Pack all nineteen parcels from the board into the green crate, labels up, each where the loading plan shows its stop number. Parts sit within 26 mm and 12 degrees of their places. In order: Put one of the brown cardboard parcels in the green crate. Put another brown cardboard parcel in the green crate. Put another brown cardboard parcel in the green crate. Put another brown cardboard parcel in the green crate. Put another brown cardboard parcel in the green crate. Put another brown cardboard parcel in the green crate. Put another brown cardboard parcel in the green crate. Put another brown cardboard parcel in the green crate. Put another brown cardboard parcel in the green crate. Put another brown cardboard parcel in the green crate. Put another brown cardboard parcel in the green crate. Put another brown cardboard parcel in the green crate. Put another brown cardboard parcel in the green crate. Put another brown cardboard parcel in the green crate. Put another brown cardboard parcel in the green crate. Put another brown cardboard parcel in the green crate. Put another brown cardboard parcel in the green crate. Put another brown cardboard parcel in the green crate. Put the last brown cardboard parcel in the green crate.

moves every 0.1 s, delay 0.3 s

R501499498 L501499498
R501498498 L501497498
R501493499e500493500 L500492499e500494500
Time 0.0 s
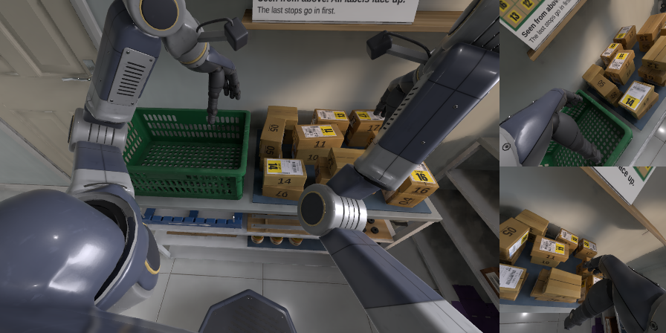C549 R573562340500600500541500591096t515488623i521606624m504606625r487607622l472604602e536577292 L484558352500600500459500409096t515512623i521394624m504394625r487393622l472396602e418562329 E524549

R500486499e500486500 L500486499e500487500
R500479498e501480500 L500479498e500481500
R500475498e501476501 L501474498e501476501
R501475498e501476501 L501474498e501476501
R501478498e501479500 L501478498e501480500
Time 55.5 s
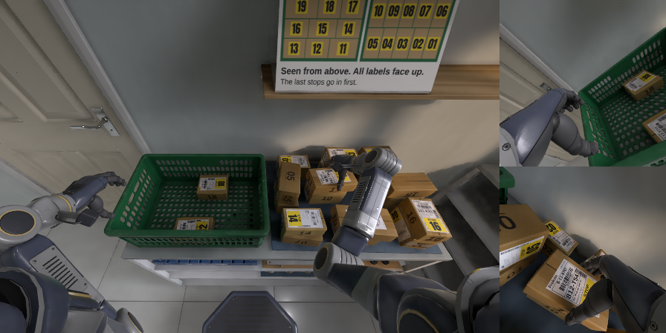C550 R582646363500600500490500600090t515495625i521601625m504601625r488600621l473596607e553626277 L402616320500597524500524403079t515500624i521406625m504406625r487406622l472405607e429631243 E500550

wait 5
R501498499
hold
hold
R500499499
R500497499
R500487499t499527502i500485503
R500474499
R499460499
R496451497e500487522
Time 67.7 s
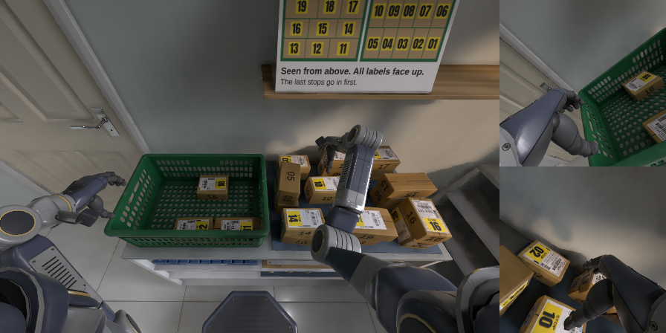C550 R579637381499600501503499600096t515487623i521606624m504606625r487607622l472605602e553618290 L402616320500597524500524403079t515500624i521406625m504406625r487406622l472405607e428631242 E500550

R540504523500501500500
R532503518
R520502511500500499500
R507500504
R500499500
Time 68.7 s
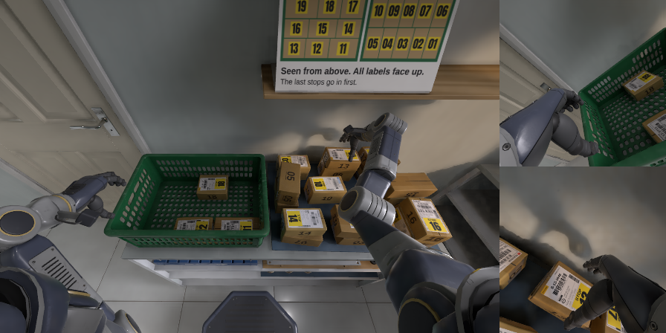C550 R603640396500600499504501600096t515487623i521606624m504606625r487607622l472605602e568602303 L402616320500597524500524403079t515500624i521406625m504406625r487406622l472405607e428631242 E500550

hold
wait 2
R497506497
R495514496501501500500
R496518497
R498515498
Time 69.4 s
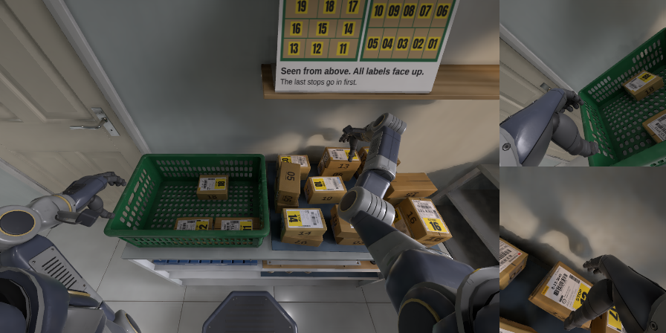C550 R602642395500600500504500600096t515487623i521606624m504606625r487607622l472605602e567602303 L402616320500597524500524403079t515500624i521406625m504406625r487406622l472405607e428631242 E500550

R499509499
R500503499
hold
Rt500504501i500496501m500496500r500496500l500497502
Rt500505502m500495500r500495500l500496502
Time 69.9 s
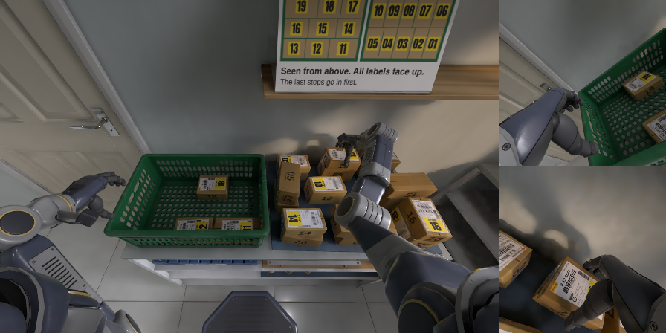C550 R601648395500600500505500600096t515487623i521606624m504606625r487607622l472605602e566605301 L402616320500597524500524403079t515500624i521406625m504406625r487406622l472405607e428631242 E500550

Rt500504501i500497501r500495500
Rt500508501i500494500m500495500r500495500
Rt500502501m500495500r500495500l500501499
Ri500501500m500495500r500495500l500502499
Rt500508502i500498501m500499500r500499500l500498501
Rt500521503i500492502m500499500r500499500l500494504
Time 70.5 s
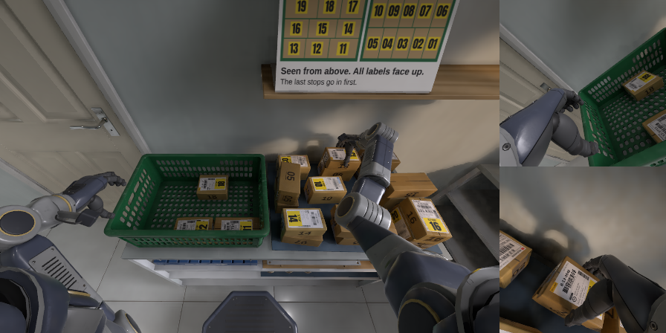C550 R601648395500600500505500600092t515492624i521600625m504600625r487600622l472601604e566605301 L402616320500597524500524403079t515500624i521406625m504406625r487406622l472405607e428631242 E500550

Rt501531502i500486502m500495500r500497501
Rt501531501i500485502m500492500
Rr500495501
Rt500527501i499484502
hold
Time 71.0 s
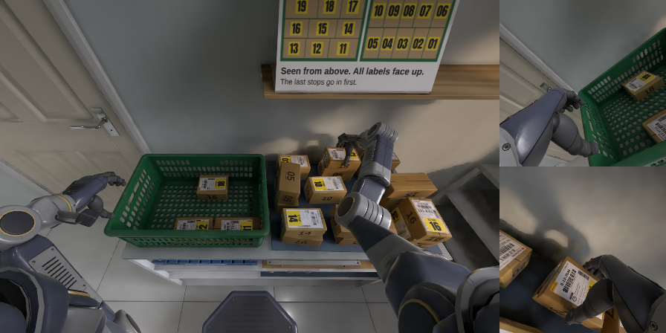C550 R601648395500600500505500600090t516495625i521600625m504600625r487600621l472596606e567605301 L402616320500597524500524403079t515500624i521406625m504406625r487406622l472405607e428631242 E500550

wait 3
R500498499
hold
Rt498527501r501495501
hold
hold
R497488495e494501501
R492478490
R482472481500502500500
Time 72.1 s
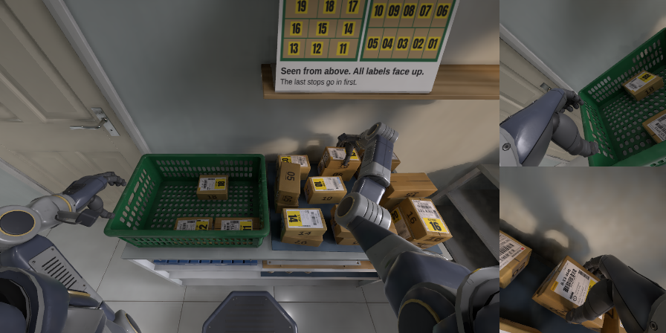C550 R601648395500600500505500600089t515496624i521600625m504600625r487600622l472596607e566605301 L402616320500597524500524403079t515500624i521406625m504406625r487406622l472405607e428631242 E500550

R474470472500503500500
R470468467500503500500
R469468466499503500500
R469469467499503500500
R468470467499503501500
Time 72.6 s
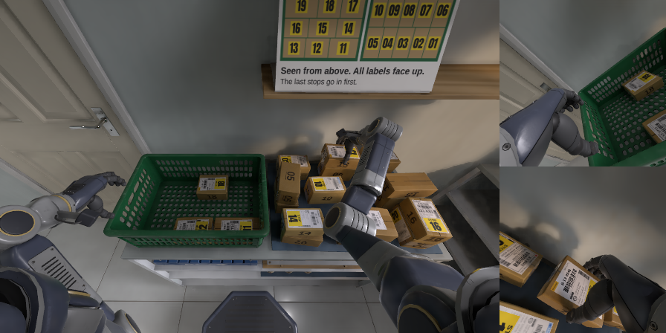C550 R591634384500600501509499600089t515496624i521600625m504600625r487600622l472596607e557613295 L402616320500597524500524403079t515500624i521406625m504406625r487406622l472405607e428631242 E500550

R466472468499504501500
R463474469499504500500
R459479472499504500500
R455484475499505501500
R451489479499505501500
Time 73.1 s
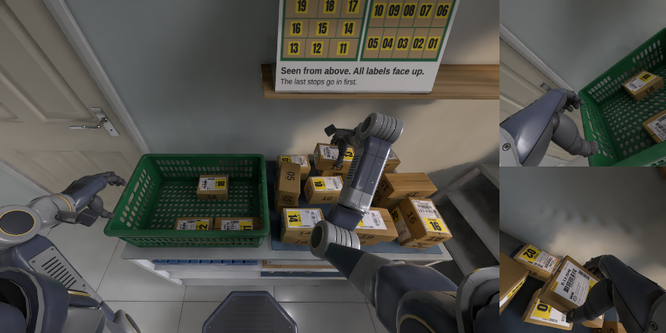C550 R573619367500600501515499599089t515496624i521600625m504600625r487600622l472596607e549619288 L402616320500597524500524403079t515500624i521406625m504406625r487406622l472405607e428631242 E500550

R449494483499505500500
R448497485499505500500
R448499486499505500500
R449499486500506500500
R449499486500506500500
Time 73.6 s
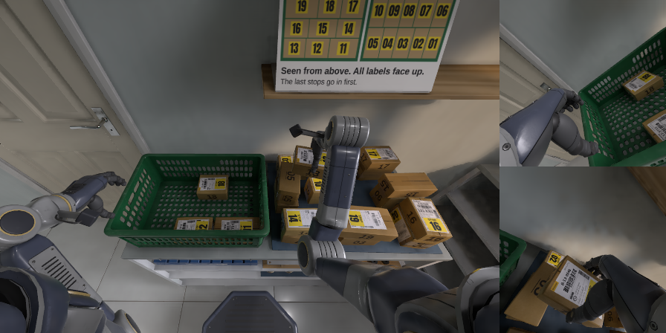C550 R547614357500600501525499597089t515496624i521600625m504600625r487600622l472596607e540622282 L402616320500597524500524403079t515500624i521406625m504406625r487406622l472405607e428631242 E500550

R448499486500505500500
R448499487500505501500
R449499487500505501500
R452499487499505500500
R460498489499504500500
